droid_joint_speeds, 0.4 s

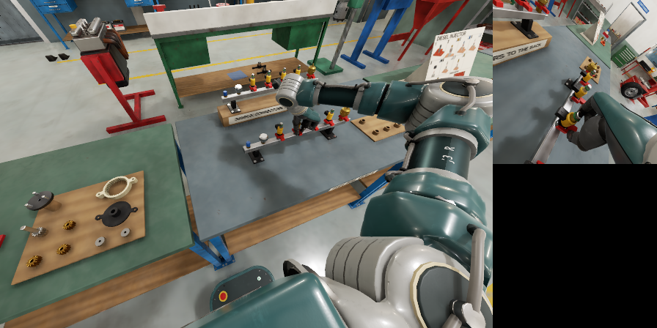R joints 103 65 -115 99 63 -97 121, 505 -421 101, -2 1 -100, 4 -100 -1, 3, tips 12 32 125, 16 55 126, 6 45 62, -10 43 56, -22 42 51. Torso joints 721. Base. Camera 116 -32 554, 56 -22 -80, -37 -93 0

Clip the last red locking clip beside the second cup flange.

[0.02, 0.11, 0.01, 0.17, -0.03, -0.05, 0.04, 1.00, -0.003, -0.001, -0.001, 0.000, 0.000, 0.000, 0.000, 0.000, 0.000, 0.000, 0.000, 0.000, 0.000, 0.000, 0.000, 0.000, 0.002, 0.000, 0.009]
